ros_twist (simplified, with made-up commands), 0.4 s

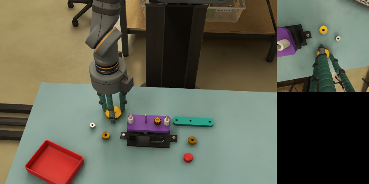R 520 -192 15, 0 0 -100, 56 -83 0, 49. Base. Camera 1155 -46 857, -65 -7 -76, -8 100 -2

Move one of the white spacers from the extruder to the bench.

twist: {linear: {x: -0.001, y: 0.001, z: 0.014}, angular: {x: 0.00, y: 0.00, z: 0.00}}
gripper: {position: 0.060}
cmd_vel: {linear: {x: 0.000, y: 0.000}, angular: {z: 0.000}}
